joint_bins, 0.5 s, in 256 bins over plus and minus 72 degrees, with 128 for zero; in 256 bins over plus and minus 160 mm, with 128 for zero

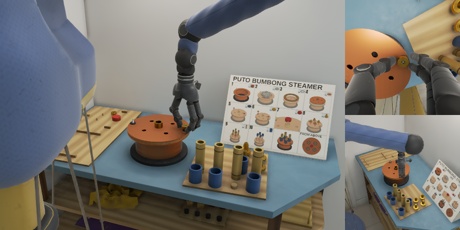R joints 87 60 -119 118 -62 -16 -86, 566 -386 134, 0 -1 -100, -64 -77 1, 33, tips 0 -28 176, 15 27 178, -15 27 178. Torso joints 905. Base. Camera -616 -450 696, 91 9 -40, 10 -100 0

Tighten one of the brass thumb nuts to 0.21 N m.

128 128 128 128 128 128 131 10 128 133 128 128 126 128 128 121 128 128 128 128 128
